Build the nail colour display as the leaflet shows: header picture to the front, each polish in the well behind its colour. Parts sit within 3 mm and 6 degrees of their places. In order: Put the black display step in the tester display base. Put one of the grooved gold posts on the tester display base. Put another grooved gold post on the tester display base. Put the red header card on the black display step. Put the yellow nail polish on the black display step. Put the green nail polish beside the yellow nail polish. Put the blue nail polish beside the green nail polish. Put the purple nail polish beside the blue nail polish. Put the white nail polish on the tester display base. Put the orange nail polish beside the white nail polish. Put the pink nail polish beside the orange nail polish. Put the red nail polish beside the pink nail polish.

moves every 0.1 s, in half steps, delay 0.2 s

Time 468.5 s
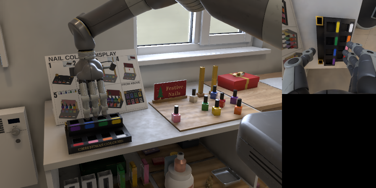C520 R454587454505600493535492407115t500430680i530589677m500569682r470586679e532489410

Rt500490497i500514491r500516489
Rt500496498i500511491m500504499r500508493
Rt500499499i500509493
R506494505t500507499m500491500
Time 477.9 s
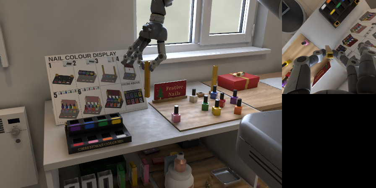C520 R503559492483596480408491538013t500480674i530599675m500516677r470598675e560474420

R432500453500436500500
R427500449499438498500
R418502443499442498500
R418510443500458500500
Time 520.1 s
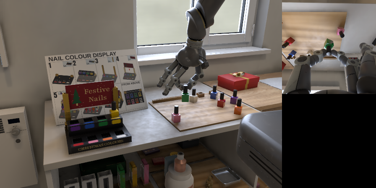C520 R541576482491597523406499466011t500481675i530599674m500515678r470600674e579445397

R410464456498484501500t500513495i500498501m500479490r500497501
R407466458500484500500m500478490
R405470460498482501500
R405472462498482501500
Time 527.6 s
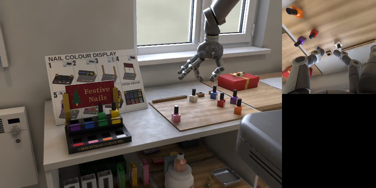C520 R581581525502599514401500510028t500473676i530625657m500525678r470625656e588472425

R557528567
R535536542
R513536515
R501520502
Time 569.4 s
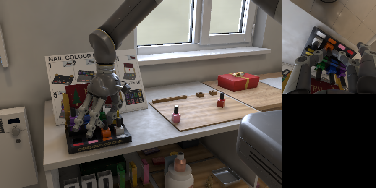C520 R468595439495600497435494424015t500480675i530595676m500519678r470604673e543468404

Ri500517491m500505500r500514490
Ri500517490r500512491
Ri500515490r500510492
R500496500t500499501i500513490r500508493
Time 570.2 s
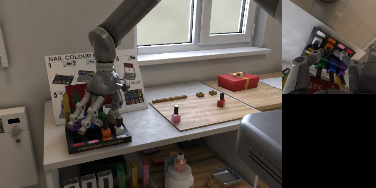C520 R468591439495600497435494424028t500473676i530624657m500525678r470623658e544466403

R572468535500504497500i500504496r500501499
R586476545500504497500i500505496
R591484546500504497500
R592488547500504497500i500504496
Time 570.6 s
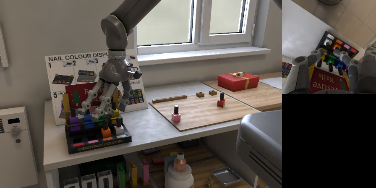C520 R483584447495600498434495425028t500473676i530621660m500525678r470624657e554459403

R592492547502506496500i500501499
R594494549502506496500
R594500549500506497500
R594504549500506497500
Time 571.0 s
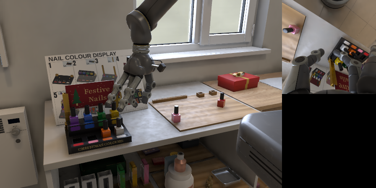C520 R503582457497600499431498428028t500473676i530625657m500525678r470625657e565455404

R592508547501506494500e529496509
R592510547e527500510
R586514545500504497500
R578518540
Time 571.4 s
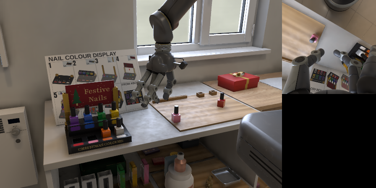C520 R524583468500600500428500430028t500473676i530624657m500525678r470625657e573454406

R550526526
R520530511
R504520502
hold
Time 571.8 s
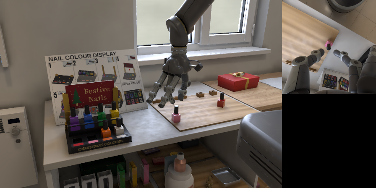C520 R535589474500600500427500431028t500473676i530624657m500525678r470625657e577456410

hold
hold
hold
hold
hold
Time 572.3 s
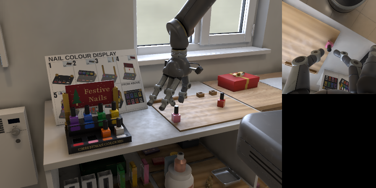C520 R535589474500600500427500431028t500473676i530624657m500525678r470625657e577457411

R500514500t500506500m500495500
R498528501
R498530501m500495500
R497526500t500506500m500495500
R499516498t500506500m500495500
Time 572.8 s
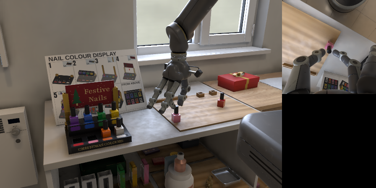C520 R535594474500600500427500432019t500478676i530624657m500520678r470625657e576459413

Rt500506500m500495500
Rt500505498m500493497
Rt500514493i500496503m500477489r500494505
Rt500524488i500493506m500463480r500493506
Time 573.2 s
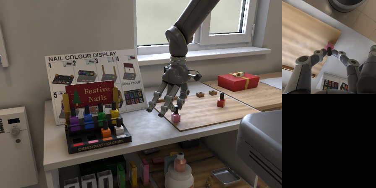C520 R535596474500600500427500432013t500482677i530624657m500518679r470625657e575460413

R499496498t500527486i500493506m500459477r500493506
R492480496i500492506m500459477r500492506
R481462491i500492506r500492506
R455454478500498500500i500492506m500460477r500492506
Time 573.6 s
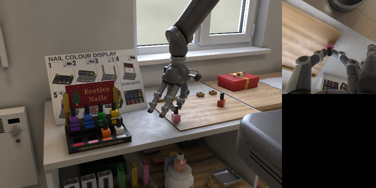C520 R534595474500600500427500432010t500483675i530617663m500517677r470617663e575459413

R427454463i500492505r500492505
R414452458500496500500i500492505r500492505
R410452456i500493504r500492505
R412454455498496501500i500492504r500492505
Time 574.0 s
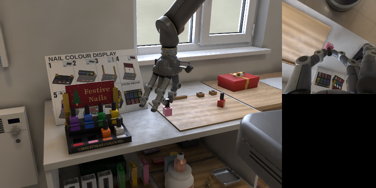C520 R520584467500600500428500430010t500483675i530607670m500517677r470607670e571455406

R410458453498494501500
R407462456i500494503r500496502
R406464454498496501500i500494503
R406468454498494501500
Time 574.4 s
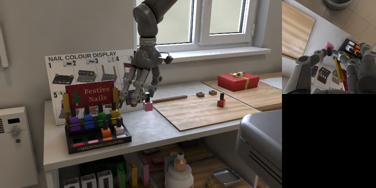C520 R500575457500600500431500428010t500483675i530599674m500517677r470600675e563453401

R406474454498496501500r500499500
R403478453498496501500
R402482452498494501500r500498501
R405492452r500497501
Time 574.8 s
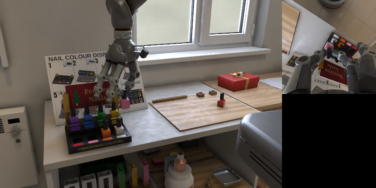C520 R479568446499600499433498425010t500483675i530595676m500517677r470598675e553456398

R409506454500496503500
R425534463
R444562473
R471580486500498500500
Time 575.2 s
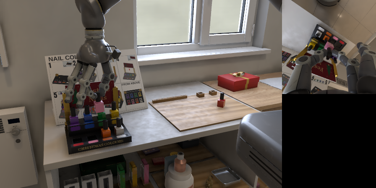C520 R459570436499600498435497424010t500483675i530595676m500517677r470595676e542463397

R490582497
R501568502
R503546500
R503522500
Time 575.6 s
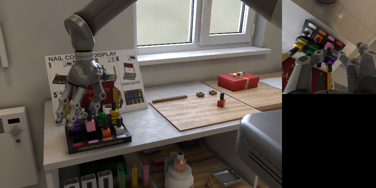C520 R455587435499600498436498423010t500483675i530595676m500517677r470595676e535472400

hold
R501500502
hold
hold
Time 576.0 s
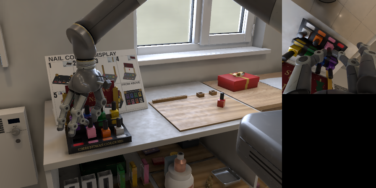C520 R455590435499600498436498423010t500483675i530595676m500517677r470595676e535473401

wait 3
R504500499498502504500
R507504500497504507500
R504508502499504506500
R500514500
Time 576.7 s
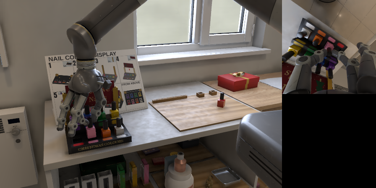C520 R456591435497600497435496424010t500483675i530595676m500517677r470595676e536472401

R500520500
R502520499
R500512500
R500502500
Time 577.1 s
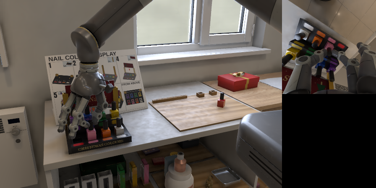C520 R456594435495600497435495425010t500483675i530595676m500517677r470595676e536474402

hold
hold
Rt500519491m500468484
Rt500507498m500488496
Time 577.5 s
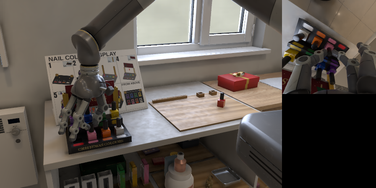C520 R456595435495600497435495425011t500483675i530595676m500517678r470595676e536474402

Rt500499500m500501500
Rt500498500m500502500
R500502500t500497500m500503500
Rt500496500m500503500
Rt500492500i500514492m500506500r500515492
Ri500519489m500504500r500517491
Ri500520488r500520488
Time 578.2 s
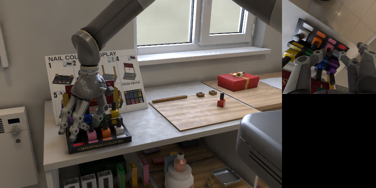C520 R456595435495600497435495425018t500479676i530595676m500521678r470595676e536474403

Ri500518488r500516489
R500496500i500512491r500513490
R500480500i500508493r500509493
R503460500i500504496
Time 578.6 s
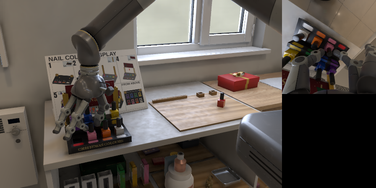C520 R456595435495600497435495425028t500473675i530618662m500524678r470617663e536474402

R515442507r500503498
R530436515
R558456533500504500500
R581484545499508498500r500501499
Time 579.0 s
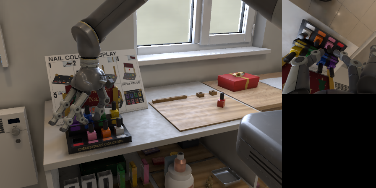C520 R458585436495600497435495424028t500473675i530624657m500524678r470624657e541467401

R593500552499510498500e546474509
R594502553499514498500
R595502550500518497500
R594504553500522497500
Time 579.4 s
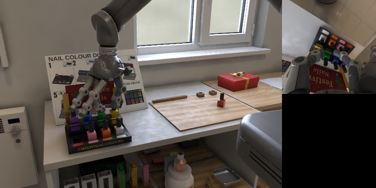C520 R476582446495600498430495429028t500473675i530624657m500524678r470623658e552460403

R594504553499524498500
R593504552500522500500
R595504550502522499500
R593502552500522497500
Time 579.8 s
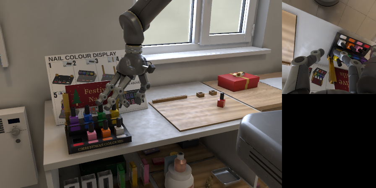C520 R497583458495600498419495442028t500473675i530624657m500524678r470623658e562457405

R593502552500522497500
R593504552500524497500
R595504550499524498500
R593504552499522498500
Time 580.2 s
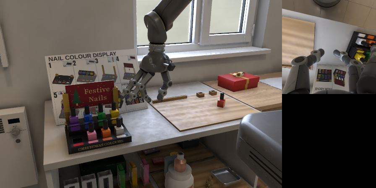C520 R517583469496600500410497456028t500473675i530624657m500524678r470623658e570455407

R594504553500522497500
R593502552500522497500
R593502552502522499500
R593504552502522499500
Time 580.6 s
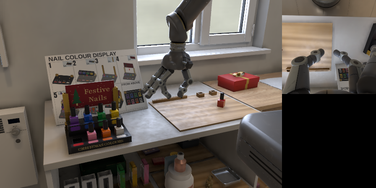C520 R538584481498600500404498473028t500473675i530624657m500524678r470623658e578457411

R593504552499522498500
R593504552499522498500
R594504553500522497500
R594502553500522497500
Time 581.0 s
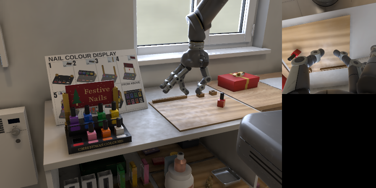C520 R559585493498600500401498490028t500473675i530624657m500524678r470623658e586460416

R593504552502518499500
R592504550502514499500
R590504547500508500500
R580506544500504500500
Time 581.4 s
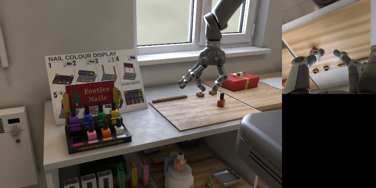C520 R580586504499600500400499505028t500473675i530624657m500524678r470623658e593466421

R551518530
R521526512502502499500
R504520502
hold
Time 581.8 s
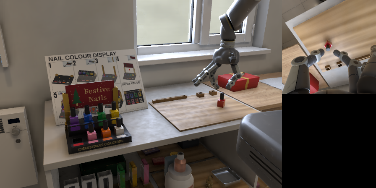C520 R594589512499600499400499508028t500473675i530624657m500524678r470623658e598473426

hold
hold
hold
hold
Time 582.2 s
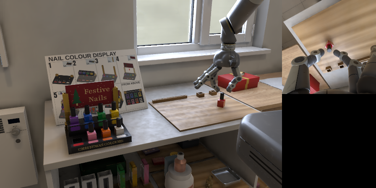C520 R595590512500600500400500509028t500473675i530624657m500524678r470623658e598473426

hold
R498512501500498500500t500504500m500495500
R498524501
R498528501499498498500m500495500
R498522501t500504500m500495500
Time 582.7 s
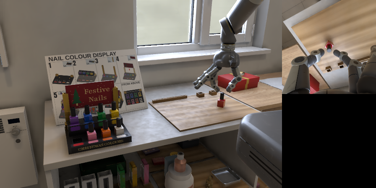C520 R594592512500600500400500508025t500474675i530624657m500523678r470623658e598474427

R498514501t500504500m500495500
Rm500495500
Rt500504501m500495500
Rt500504499i500499501m500492497r500501499
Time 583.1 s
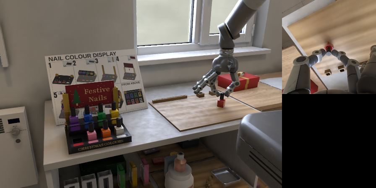C520 R594596513500600500400501507015t500479675i530624657m500517678r470623658e598476428

Rt500515494i500496504m500476489r500498502
R499498498t500524488i500493506m500463478r500494505
R492484496t500526487i500492506m500461476r500491507
R480470489t500527487i500492506m500459476r500491507
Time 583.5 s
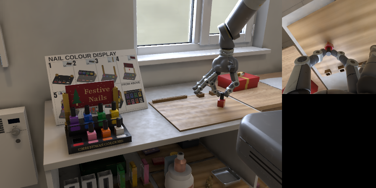C520 R594596513500600500400500507011t500481675i530621660m500515678r470621661e598476428

R451470473500498500500i500492506r500493505
R424478458500494500500i500492505r500497502e461460473
R411482450500492500500i500492505e456462472
R409484452498490501500i500492505r500501499e460466472
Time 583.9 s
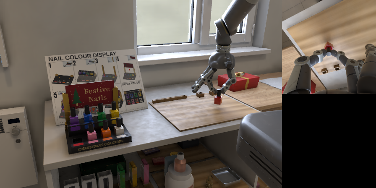C520 R584591507500600500400500505010t500481675i530612667m500515678r470607671e593469423

R411484450498486501500i500492505
R408482450498484501500i500492505
R407482448498482501500i500491504
R408482450500480500500
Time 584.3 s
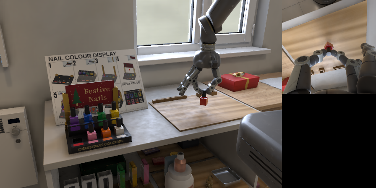C520 R564587496500600500400500495010t500482675i530602673m500515678r470604673e585462417

R409484452500480500500
R408482450498480501500i500498501
R410482449498480501500
R408482450498480501500
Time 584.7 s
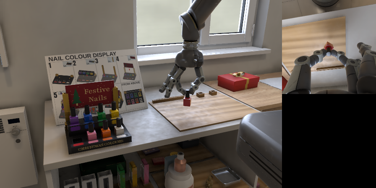C520 R543583485500600500402500480010t500482675i530595675m500515678r470603673e577457411

R408484450498480501500
R409484452500480503500
R409482452500480503500
R408482450498480501500
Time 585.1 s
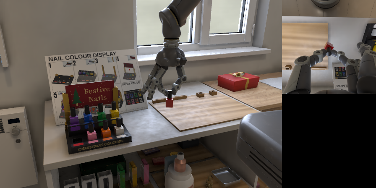C520 R523579474499600499406499465010t500482675i530595676m500515678r470603673e570455406

R408484450498480501500
R408484450500480500500
R410482449500480500500
R408482450500480503500
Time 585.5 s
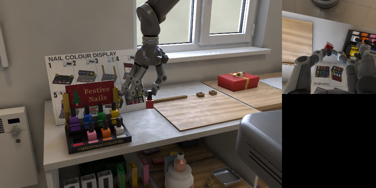C520 R502576462499600499413498451010t500482675i530595676m500515678r470603673e563455403

R408482450500480503500
R409482452498480501500
R410484449498480501500
R408484450500482500500
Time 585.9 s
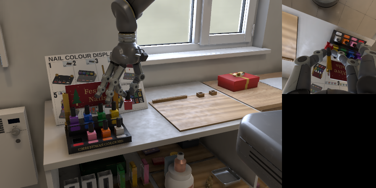C520 R482572451498600498422497438010t500482675i530595676m500515678r470603673e554457401

R408482450501482502500
R408484450500482503500
R412494452498486501500
R415508453500490500500
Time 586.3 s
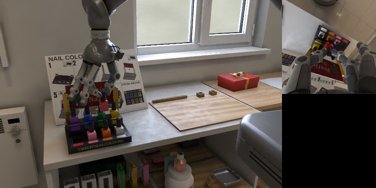C520 R461568440498600497431497427010t500482675i530595676m500515678r470603673e544462398

R428534461501492502500
R445558471
R470574485501498502500
R488578494
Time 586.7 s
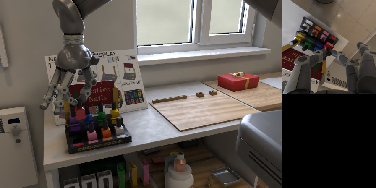C520 R445575431498600497436496423010t500482675i530595676m500515678r470603673e532472396

R497564500
R501544502
R503522500
hold
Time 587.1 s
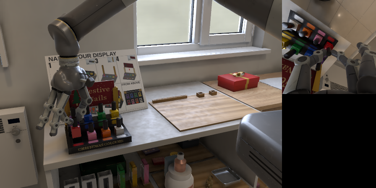C520 R443589430498600497436497423010t500482675i530595676m500515678r470603673e528479398

hold
hold
hold
hold
hold
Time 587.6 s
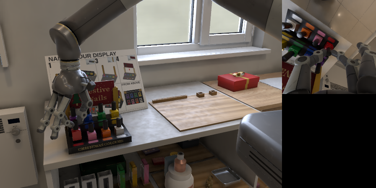C520 R444590430498600498436496423010t500482675i530595676m500515678r470603673e528479398

hold
R501504502
R502508503498502501500
R502512503
R503514500
R502518499
